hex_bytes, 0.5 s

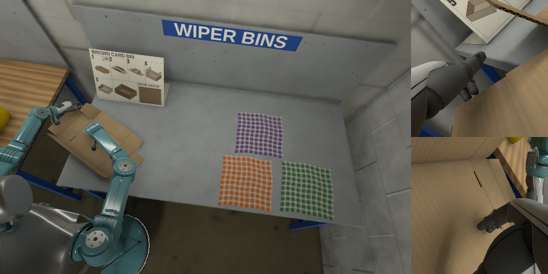R -558 1136 556, 15 96 22, -93 6 36, 96, tips 15 -13 123, 21 97 126, 4 106 125. L -747 1181 734, 18 97 15, -40 21 -89, 0, tips 64 -96 80, 23 -80 105, 5 -84 111. Base. Camera 1978, 4 90 44, 100 -5 0

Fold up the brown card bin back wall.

7FD7F97FF8008008000128008008008008008008008008007A799E81D8067FE7E4FFF800800800800800800800800800800800800
